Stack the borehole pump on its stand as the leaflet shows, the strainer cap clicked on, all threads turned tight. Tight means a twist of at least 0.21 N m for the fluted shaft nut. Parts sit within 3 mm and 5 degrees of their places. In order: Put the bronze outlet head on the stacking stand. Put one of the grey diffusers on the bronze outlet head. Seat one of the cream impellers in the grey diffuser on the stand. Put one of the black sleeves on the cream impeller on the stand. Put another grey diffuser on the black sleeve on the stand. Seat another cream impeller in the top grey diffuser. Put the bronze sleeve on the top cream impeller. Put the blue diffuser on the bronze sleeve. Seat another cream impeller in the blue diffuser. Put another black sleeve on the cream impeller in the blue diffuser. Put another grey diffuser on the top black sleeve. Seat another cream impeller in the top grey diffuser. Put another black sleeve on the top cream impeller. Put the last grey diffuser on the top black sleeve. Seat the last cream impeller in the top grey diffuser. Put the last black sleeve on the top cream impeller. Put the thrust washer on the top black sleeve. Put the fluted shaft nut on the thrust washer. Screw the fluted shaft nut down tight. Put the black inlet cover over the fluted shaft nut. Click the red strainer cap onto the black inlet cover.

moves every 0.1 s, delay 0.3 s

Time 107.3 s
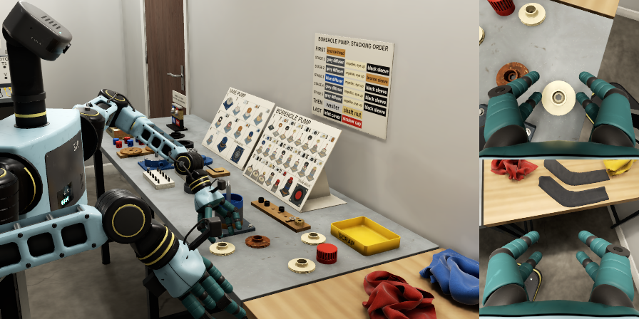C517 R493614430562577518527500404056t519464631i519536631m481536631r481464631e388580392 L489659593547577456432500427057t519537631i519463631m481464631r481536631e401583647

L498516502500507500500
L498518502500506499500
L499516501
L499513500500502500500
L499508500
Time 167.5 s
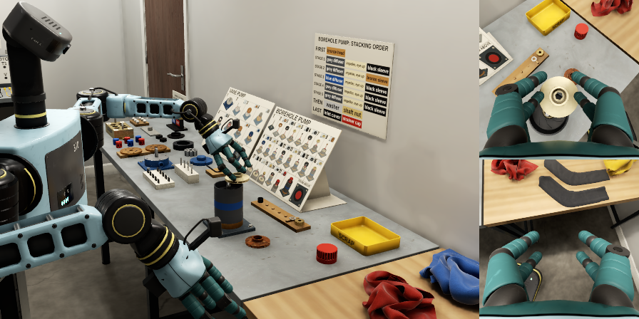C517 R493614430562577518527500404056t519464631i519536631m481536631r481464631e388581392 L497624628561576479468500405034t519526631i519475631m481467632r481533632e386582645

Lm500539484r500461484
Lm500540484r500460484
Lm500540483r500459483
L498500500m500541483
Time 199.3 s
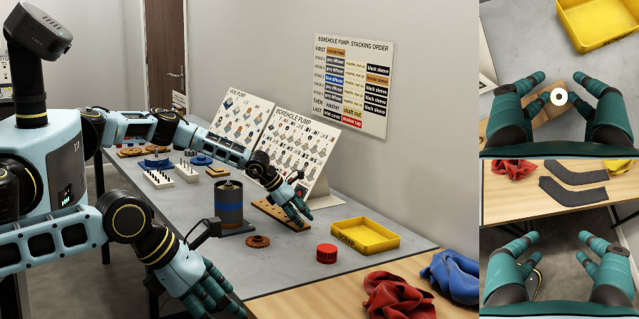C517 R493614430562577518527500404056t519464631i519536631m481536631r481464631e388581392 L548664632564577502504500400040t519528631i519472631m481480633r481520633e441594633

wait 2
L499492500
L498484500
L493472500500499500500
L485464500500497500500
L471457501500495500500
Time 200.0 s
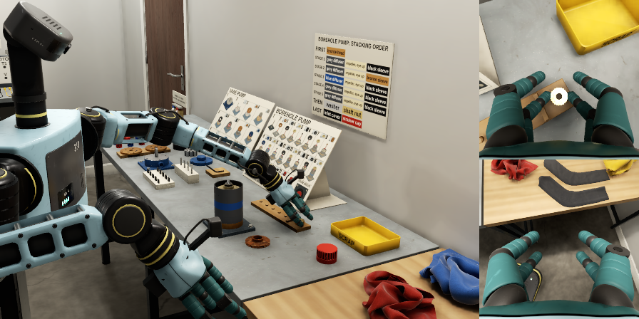C517 R493614430562577518527500404056t519464631i519536631m481536631r481464631e388581392 L548662632564577502504500400040t519528631i519472631m481480633r481520633e440593634

L459455502500493500500
L451455502500491500500
L446456502500490500500
L444457502500490500500
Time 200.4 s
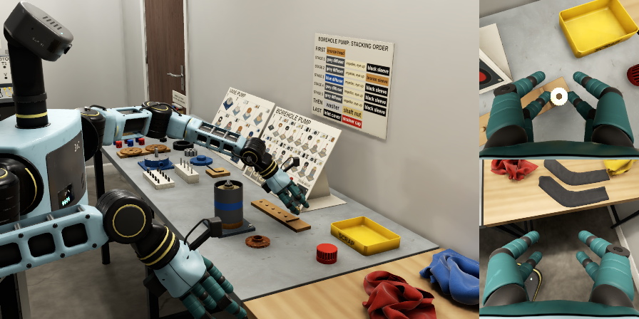C517 R493614430562577518527500404056t519464631i519536631m481536631r481464631e388581392 L541650632564577505508500400040t519528631i519472631m481480633r481520633e432588640

L443459502500490500500
L442459502500490500500
L441462502500489501500
L439467503500489501500
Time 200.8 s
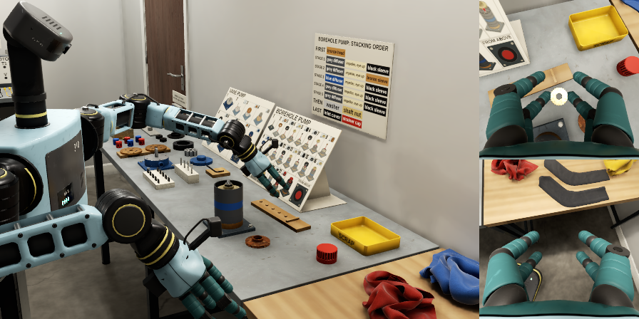C517 R493614430562577518527500404056t519464631i519536631m481536631r481464631e388581392 L522635633563576513520500402040t519528631i519472631m481480633r481520633e415584646

L439475503500489501500e449498500
L445486502499490501500e454501498
L454497501499492501500
L470502501
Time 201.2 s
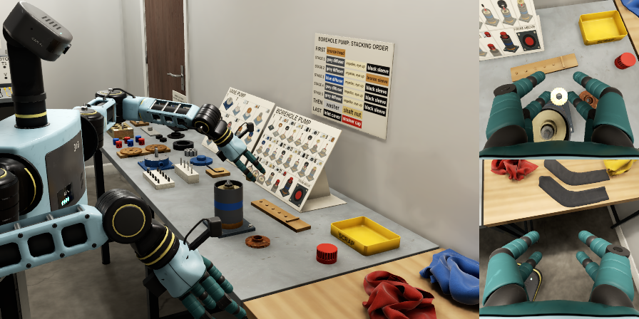C517 R493614430562577518527500404056t519464631i519536631m481536631r481464631e388581392 L503625634561576521532500405040t519528631i519472631m481480633r481520633e398582647

L483503500500497501500
hold
L497500500500499500500
hold
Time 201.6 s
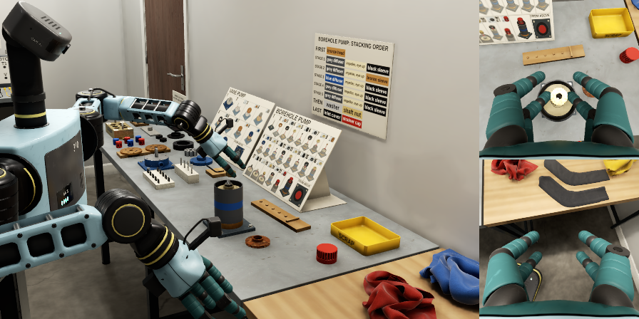C517 R493614430562577518527500404056t519464631i519536631m481536631r481464631e388581392 L494625635560577524537500407040t519528631i519472631m481480633r481520633e388582646

hold
L498504500
L498508500
L498511500
L498510500500501500500
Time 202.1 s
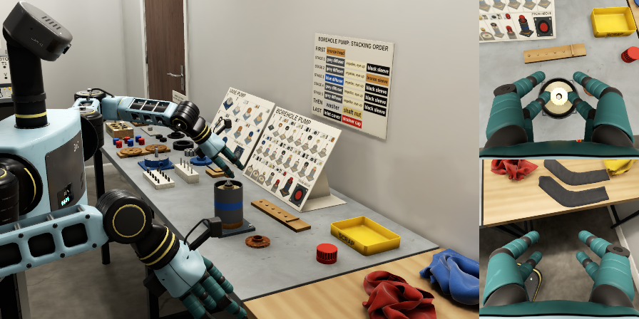C517 R493614430562577518527500404056t519464631i519536631m481536631r481464631e388581392 L493625635560577524538500407040t519528631i519472631m481480633r481520633e388582646

L498506500500505500500
L499503500500510500500
L499501500500516500500
L499501500500520500500
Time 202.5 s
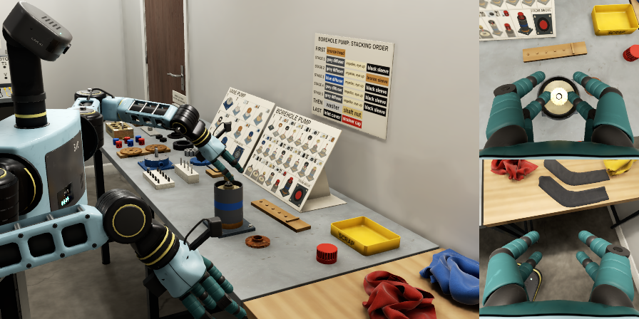C517 R493614430562577518527500404056t519464631i519536631m481536631r481464631e388581392 L493629635560577523536500407040t519528631i519472631m481480633r481520633e387582646

L499500500500523500500
L499500500500524500500e490502498
L499500500500525500500
L499500500500525499500
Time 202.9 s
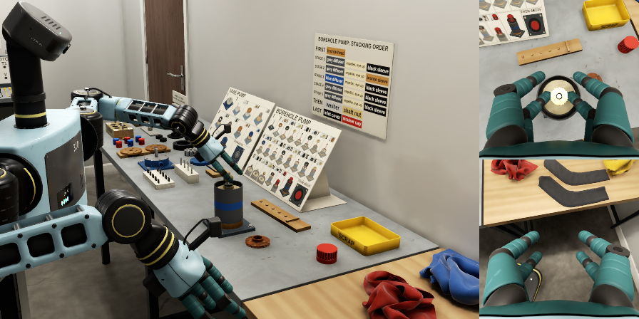C517 R493614430562577518527500404056t519464631i519536631m481536631r481464631e388581392 L493629634563577511518500402040t519528631i519472631m481480633r481520633e384581645

L499500500500525499500
L499500500500525499500
L499500500500525500500
L499500499500524500500
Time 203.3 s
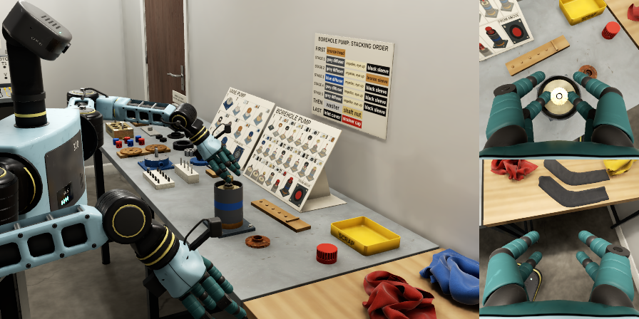C517 R493614430562577518527500404056t519464631i519536631m481536631r481464631e388580392 L493629634564577496494500400040t519528631i519472631m481480633r481521633e382582644

L499500499500523500500
L499500499500521499500
L499500500500515499500
hold
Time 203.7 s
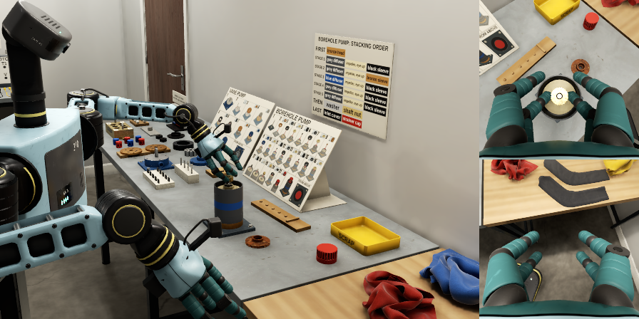C517 R493614430562577518527500404056t519464631i519536631m481536631r481464631e388580392 L493629633560577480468500405040t519528631i519472631m481480633r481521633e384582645

L499500500
hold
hold
hold
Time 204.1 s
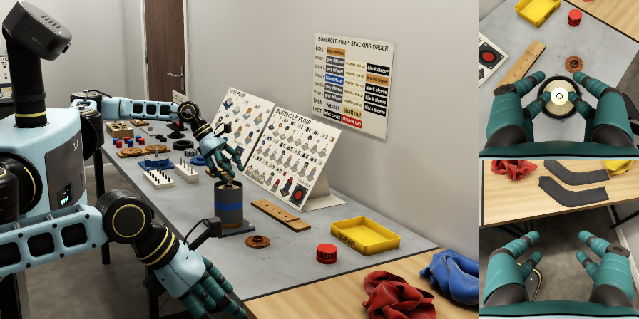C517 R493614430562577518527500404056t519464631i519536631m481536631r481464631e388580392 L493629633557577470454500411040t519528631i519472631m481481633r481521633e385583645

Lm500488500r500512500
Lm500489500
Lm500489500r500512500
Lm500491499r500508499
Lm500496499r500502499
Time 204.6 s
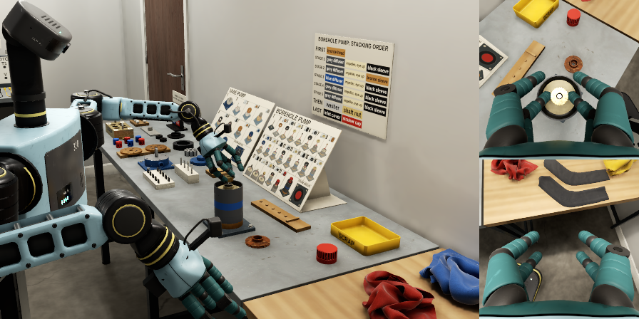C517 R493614430562577518527500404056t519464631i519536631m481536631r481464631e388580392 L493629633557577470453500412040t519528631i519472631m481474633r481527633e385583645

Lm500499499r500499499
Lm500501499r500498499
hold
Lr500499499
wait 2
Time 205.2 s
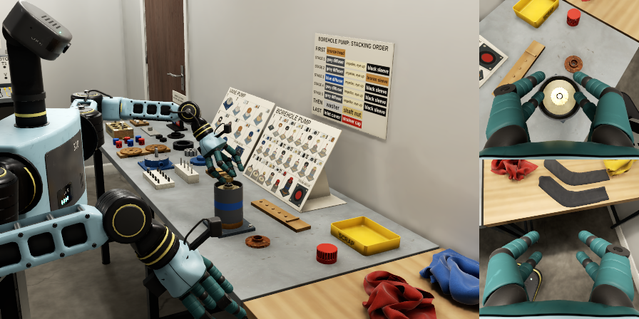C517 R493614430562577518527500404056t519464631i519536631m481536631r481464631e388580392 L493629633557577470453500412040t519528631i519472631m481469631r481531631e385583645

L499500500501497504500t500490500i500511500m500512500r500488500
L498501499503495507500
L498501499505492512500t500495500i500505500m500512500r500488500
L498502499507491514500t500497500i500504500
L499502499507489516500t500497499i500505498m500505498r500495498
L499502499507488517500t500490497i500515495m500515494r500485494
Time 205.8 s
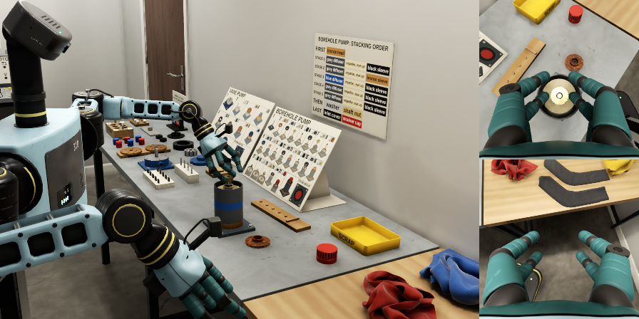C517 R493614430562577518527500404056t519464631i519536631m481536631r481464631e388580392 L493630633552582476458499409023t519520631i519480631m481479632r481521632e387582646

L499502500506488518500t500484494i500523490m500525489r500476489
L498502500506488518500t500486494i500521490m500525489r500476489
L497503500505488519500t500507503i500490504m500502500r500499501
L496503500505488519500m500503500
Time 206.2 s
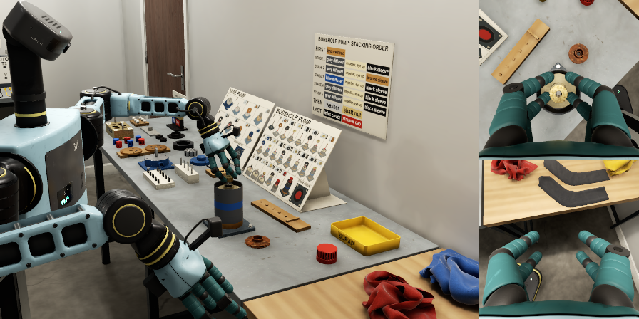C517 R493614430562577518527500404056t519464631i519536631m481536631r481464631e388580392 L493631633538592487470499405000t519508627i519496626m481480631r481518630e394581647

L497503500504488519500
L498504501504488519500
L499504501503488519500m500502500
L499504501502485518500m500501500
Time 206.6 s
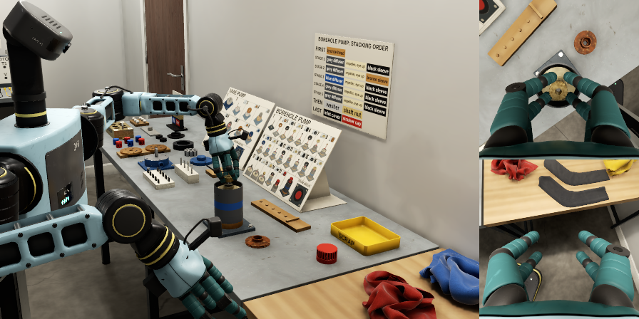C517 R492614431562577518527500404056t519464631i519536631m481536631r481464631e388580392 L491632633519598496483499401016t519517631i519484631m481482631r481518631e404581647

L498502500500470513500m500499500
L498501500500453508500m500499500
L498500500500440503500
L498499500500434501500
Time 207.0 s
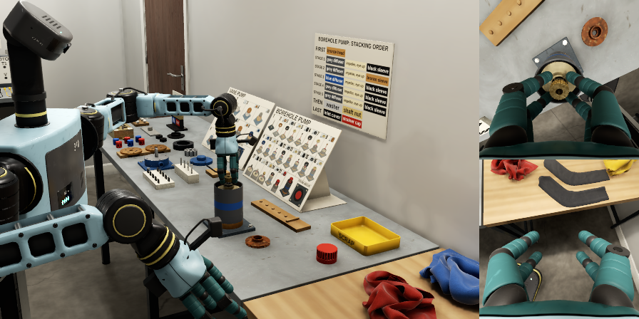C517 R493614430562577518527500404056t519464631i519536631m481536631r481464631e388580392 L491634634503600499500499400018t519517631i519483631m481483631r481517631e414582646

L499499500500431500500
L499499500500430500500
L500500500500430500500
L499500500500430500500
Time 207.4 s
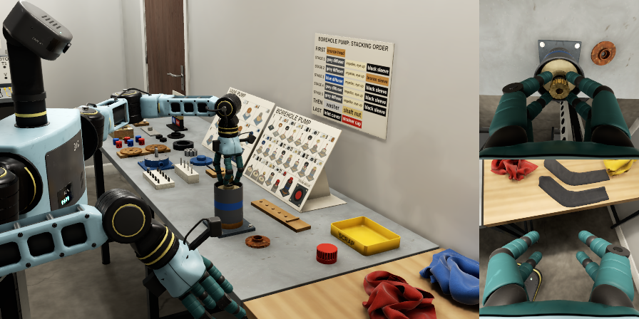C517 R493614430562577518527500404056t519464631i519536631m481536631r481464631e388580392 L491634634500600500563500422018t519517631i519483631m481482631r481517631e415582646

L499500500500430500500
L499499499500429500500
L499499499500429500500
L499499499500429500500
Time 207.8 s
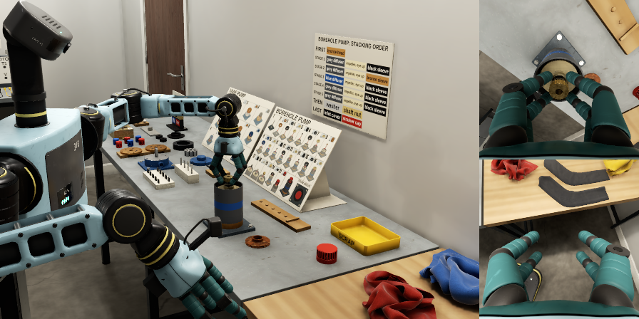C517 R493614430562577518527500404056t519464631i519536631m481536631r481464631e388580392 L491634634500600500600500497018t519517631i519483631m481482631r481517631e415582646

L499500500500430500500
L499499500500430500500
L499499500500430500500
L499499500500429500500
